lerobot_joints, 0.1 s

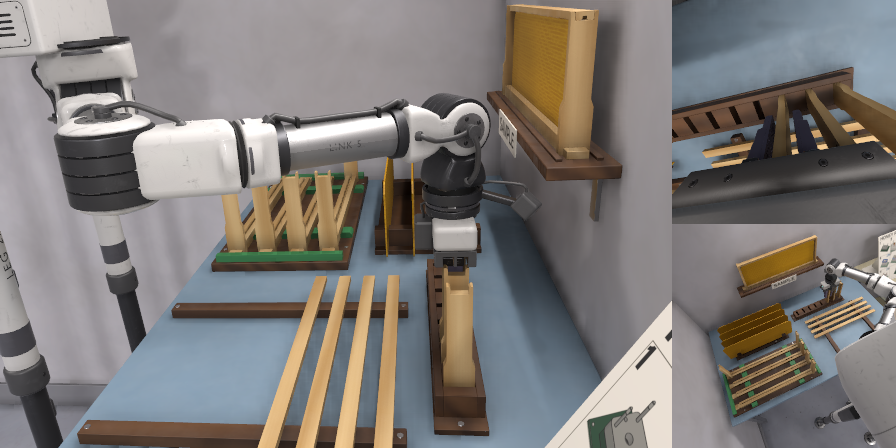R joints 65 90 -91 93 90 -89 28, 759 -178 97, 0 0 -100, -1 -100 0, 25. Torso joints 647. Base. Camera 714 -818 458, -14 92 -36, 99 12 -7
{"j1.pos": 65.2, "j2.pos": 90.2, "j3.pos": -91.2, "j4.pos": 92.6, "j5.pos": 90.1, "j6.pos": -88.7, "j7.pos": 27.8, "grip.pos": 23, "t1.pos": 646.8, "forward.pos": 0.0, "left.pos": 0.0, "turn_left.pos": 0.0}

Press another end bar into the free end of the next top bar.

{"j1.pos": 64.9, "j2.pos": 90.3, "j3.pos": -91.4, "j4.pos": 92.4, "j5.pos": 90.1, "j6.pos": -89.0, "j7.pos": 27.9, "grip.pos": 0, "t1.pos": 646.8, "forward.pos": -0.2, "left.pos": 0.0, "turn_left.pos": 0.0}
